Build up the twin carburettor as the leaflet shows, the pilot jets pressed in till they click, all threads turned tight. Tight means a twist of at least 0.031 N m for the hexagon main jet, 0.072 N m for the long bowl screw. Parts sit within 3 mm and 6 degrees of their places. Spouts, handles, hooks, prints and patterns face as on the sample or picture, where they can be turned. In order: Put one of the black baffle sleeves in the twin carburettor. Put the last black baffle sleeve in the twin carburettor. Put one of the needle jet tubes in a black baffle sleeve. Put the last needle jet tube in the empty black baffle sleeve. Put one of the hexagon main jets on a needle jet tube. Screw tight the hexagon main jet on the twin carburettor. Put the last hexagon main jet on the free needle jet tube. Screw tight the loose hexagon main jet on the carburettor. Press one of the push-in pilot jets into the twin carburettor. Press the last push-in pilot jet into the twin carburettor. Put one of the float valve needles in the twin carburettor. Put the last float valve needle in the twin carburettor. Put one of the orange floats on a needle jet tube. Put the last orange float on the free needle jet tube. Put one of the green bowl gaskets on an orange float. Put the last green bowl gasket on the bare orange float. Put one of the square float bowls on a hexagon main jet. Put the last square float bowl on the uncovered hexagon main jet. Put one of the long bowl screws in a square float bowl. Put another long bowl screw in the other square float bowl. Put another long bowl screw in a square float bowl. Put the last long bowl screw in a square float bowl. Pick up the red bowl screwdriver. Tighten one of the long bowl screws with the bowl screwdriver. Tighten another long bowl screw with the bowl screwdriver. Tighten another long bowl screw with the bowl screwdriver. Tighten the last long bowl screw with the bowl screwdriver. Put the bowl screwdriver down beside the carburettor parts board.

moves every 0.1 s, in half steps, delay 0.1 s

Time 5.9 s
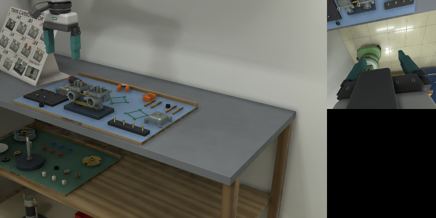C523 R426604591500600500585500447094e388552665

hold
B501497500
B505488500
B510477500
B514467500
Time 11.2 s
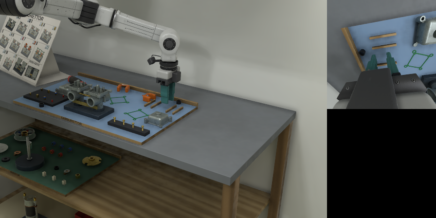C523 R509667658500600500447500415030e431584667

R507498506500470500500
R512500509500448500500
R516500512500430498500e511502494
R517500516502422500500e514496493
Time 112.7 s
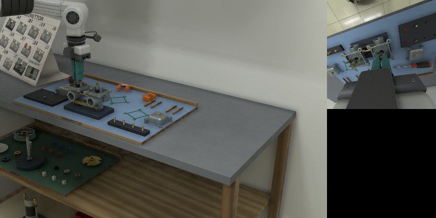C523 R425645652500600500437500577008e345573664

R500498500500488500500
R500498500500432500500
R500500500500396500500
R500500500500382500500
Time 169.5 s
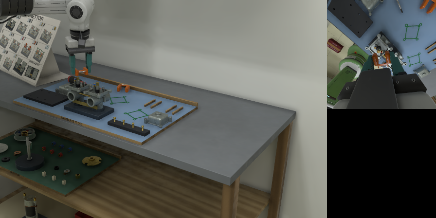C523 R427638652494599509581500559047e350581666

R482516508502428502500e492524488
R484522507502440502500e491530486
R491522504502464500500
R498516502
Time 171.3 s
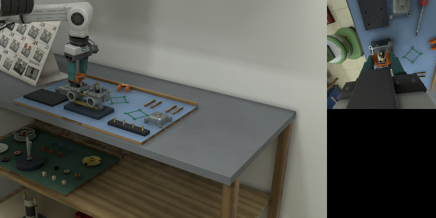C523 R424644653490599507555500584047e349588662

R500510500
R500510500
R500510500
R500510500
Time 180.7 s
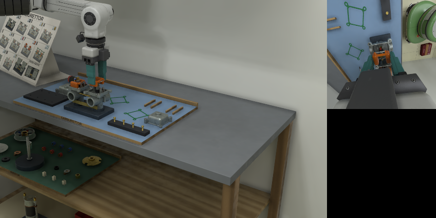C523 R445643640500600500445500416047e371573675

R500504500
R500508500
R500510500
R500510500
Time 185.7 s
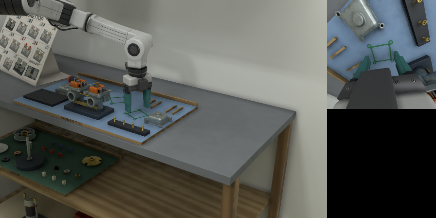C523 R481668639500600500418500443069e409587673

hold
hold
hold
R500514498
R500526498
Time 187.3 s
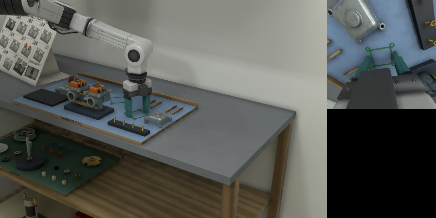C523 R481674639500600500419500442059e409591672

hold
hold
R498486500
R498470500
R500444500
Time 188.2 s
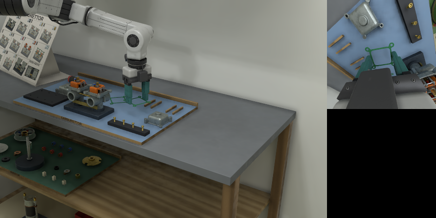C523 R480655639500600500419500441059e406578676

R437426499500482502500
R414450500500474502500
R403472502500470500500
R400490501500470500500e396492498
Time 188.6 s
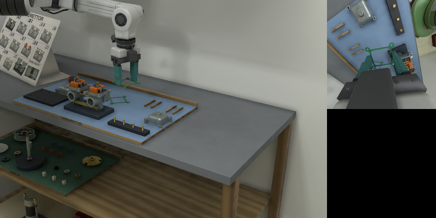C523 R466641639500600500429500430059e390573678

R402502501500472502500e402494491
R420516499500476502500e417504488
R445524499500484500500
R472522498500492500500
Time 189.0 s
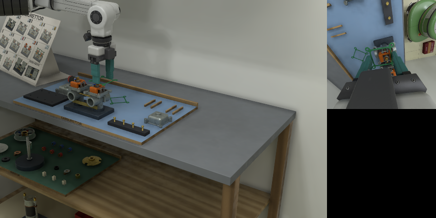C523 R447643639500600500443500418059e372574675

R490516500
hold
hold
hold
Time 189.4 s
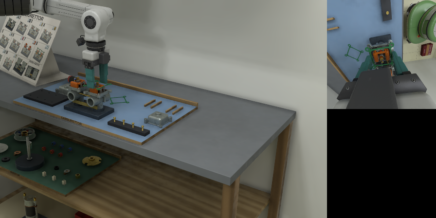C523 R445645640500600500445500416059e371575675

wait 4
R500500500
hold
R500502500
R500504500
R500504500
R500506500
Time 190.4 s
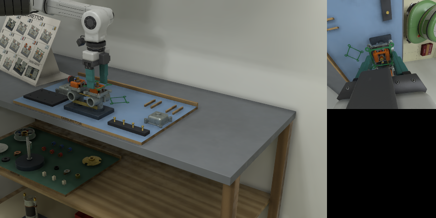C523 R445646640500600500445500416059e371575675

R500508500
R500510498
R500510500
R500510500
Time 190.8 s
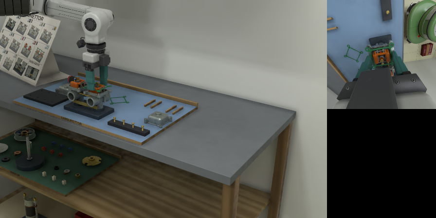C523 R445648639500600500445500416059e371577675

R500510500
R500508500
R500506500
R500504500
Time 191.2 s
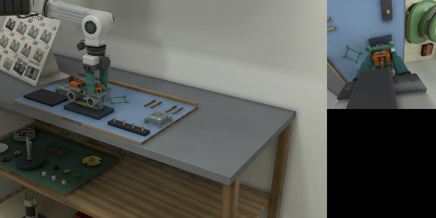C523 R445650640500600500445500416059e371578674

R500504500
hold
hold
R500500500500500500506
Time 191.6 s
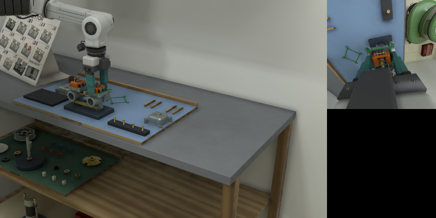C523 R445651640500600500445500416059e371578674

hold
hold
hold
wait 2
R500496498
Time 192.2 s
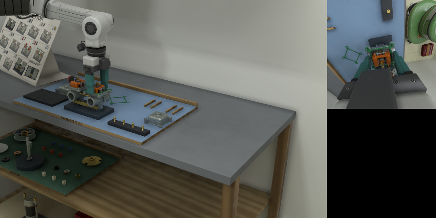C523 R445651640500600500445500416065e371578674

R500486498
R500470500
R504450509500504500500
R510440521500512500504
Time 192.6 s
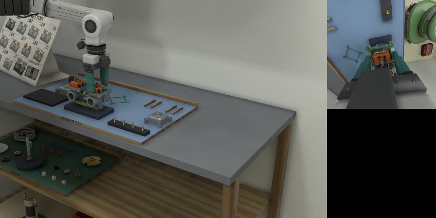C523 R445646640500600500445500417065e371575675

R518456541500526500500
R527484563500538500500
R535516577500548500500e515484505
R537538584500552500500
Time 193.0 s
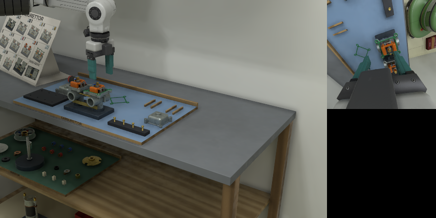C523 R451640652500600500425500434069e373569676

R537552584500552500500
R536562579500550500500
R532574568500544500500
R525582556502534498500
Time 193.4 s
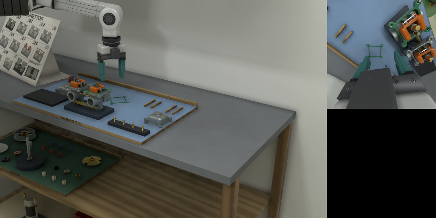C523 R458651667499600499408499461069e379574677

R515578534502522498500e521534496
R507566516500512498500
R503544505
R500524500
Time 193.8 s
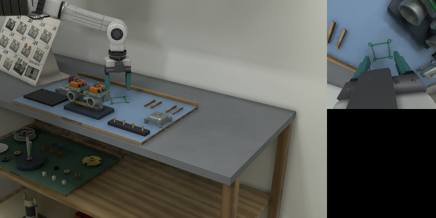C523 R460666674500600499403500474069e382581676

hold
R500502498
hold
hold
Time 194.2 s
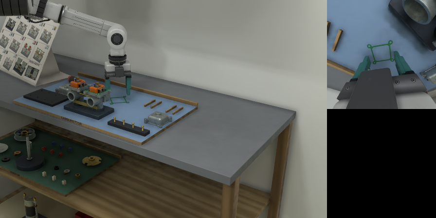C523 R460668674500600500403500474069e382582675

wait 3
R500506500
R498514500
R498522500
R498524500
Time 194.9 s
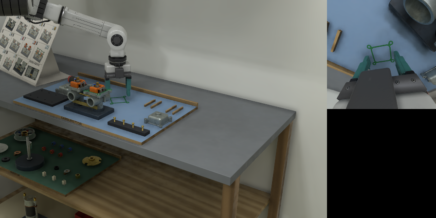C523 R460671674500600500403500474069e382583675

R500518500
R500510498
hold
hold
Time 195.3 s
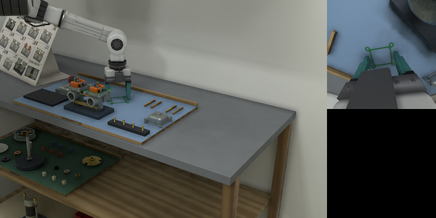C523 R460674673500600500403500474069e383585675

R500500500500500500487
hold
hold
hold
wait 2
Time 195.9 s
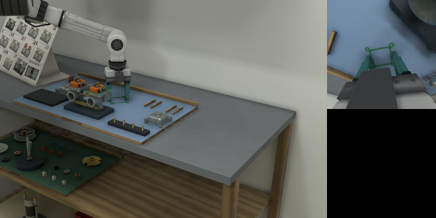C523 R460674674500600500403500474059e383585675

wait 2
R500486500
R500468500
R497440497500498500500
R487420493500494500500e479448510
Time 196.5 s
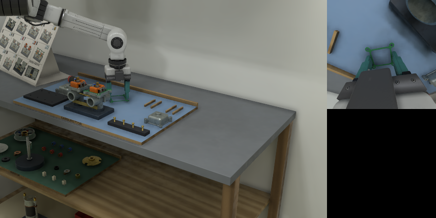C523 R460669673500600500403500474059e382582675

R473408484500484500500
R457410472500474502500
R439424462500462502500
R426440456500456502500e418486482
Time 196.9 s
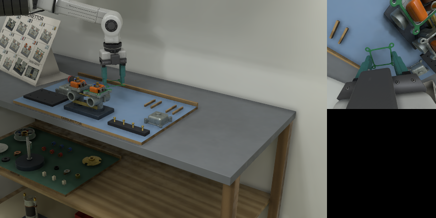C523 R453651669500600500408500461059e371571676

R418450452500452500500e408512470
R417458450498450500500e407506466
R417472450498450500500e414498463
R422486453500452502500
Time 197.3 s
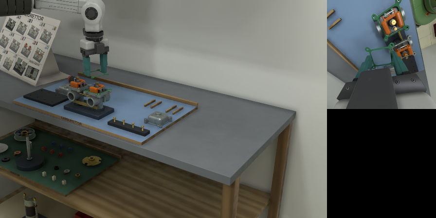C523 R436641659501600500428501431059e352571669

R442510463500464502500
R466530478498478502500
R484530490
R495518497500498500500
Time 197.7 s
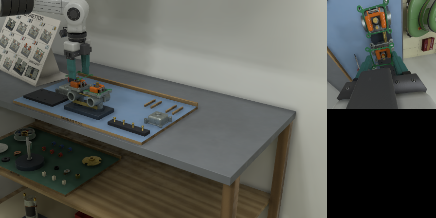C523 R425644652500600499445499416059e344575664

R500508500
hold
R500500500
hold
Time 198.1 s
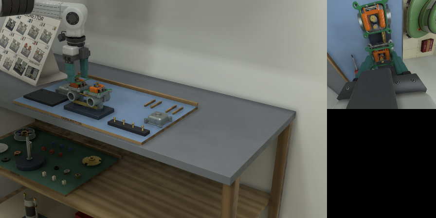C523 R425645652500600500445500416059e344575663

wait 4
R500502498
hold
R500502498
R500504500
R500508500
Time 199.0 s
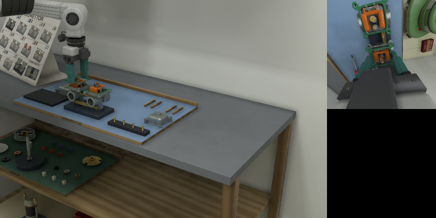C523 R425646652500600500445500416059e344576663

R500508500
R500508500
R500510500
R500510500
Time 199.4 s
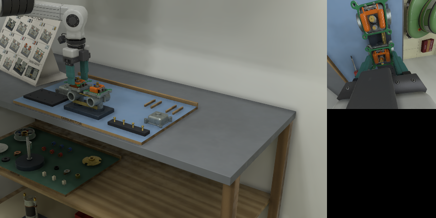C523 R425648652500600500445500416059e344577663

R500510500
R500510500
R500508500
R500504500
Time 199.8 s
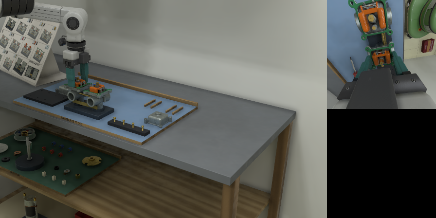C523 R425650652500600500445500416059e344578663

R500502500
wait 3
R500500500500500500510
R500500500500500500506
hold
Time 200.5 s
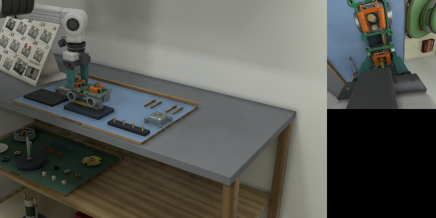C523 R425651652500600500445500416059e344578663

hold
hold
hold
R500492498
R500478498
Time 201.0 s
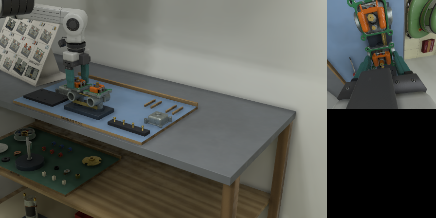C523 R425651652500600500445500416065e344578663

R496464507500500500503
R489456524
R477470548500502500500
R467498571500506500500
